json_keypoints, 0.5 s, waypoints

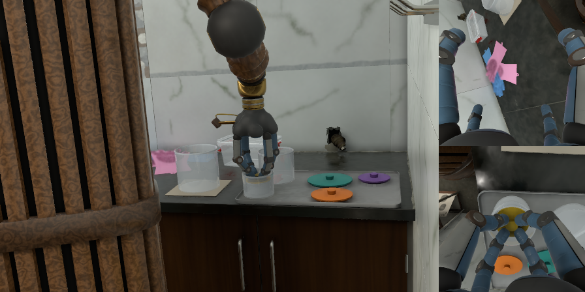R 294 -483 70, 0 0 -100, 32 -95 0, 21, tips 0 -21 179, 20 0 179, 0 20 179, -20 0 178. L 584 114 293, 4 -73 -68, -91 26 -32, 195, tips 0 110 179, 110 0 179, 0 -110 179, -110 0 179. Base. Camera -1054 -153 456, 96 -16 -21, -18 -98 -8
{"right": {"points": [294.1, -482.7, 189.7, 287.5, -463.6, 69.6, 300.6, -502.6, 69.7], "thumb": [0.0, -20.9, 179.1], "index": [20.4, 0.2, 178.5], "middle": [-0.1, 19.8, 178.7], "ring": [-19.9, 0.1, 178.4]}, "left": {"points": [579.6, 201.5, 375.3, 485.8, 141.9, 258.4, 681.9, 86.1, 328.1], "thumb": [0.0, 109.8, 178.8], "index": [109.9, 0.0, 178.8], "middle": [0.0, -109.9, 178.8], "ring": [-109.9, 0.0, 178.8]}, "base": [0.0, 0.0, 0.000]}

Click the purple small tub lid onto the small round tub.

{"right": {"points": [294.4, -482.7, 189.5, 286.9, -460.8, 69.5, 301.7, -505.3, 69.6], "thumb": [0.0, -23.0, 178.2], "index": [23.8, 0.2, 178.0], "middle": [-0.1, 23.5, 178.2], "ring": [-23.7, 0.1, 178.4]}, "left": {"points": [579.6, 201.5, 375.2, 486.0, 141.8, 258.3, 682.0, 86.1, 328.2]}, "base": [-0.1, 0.1, 0.000]}
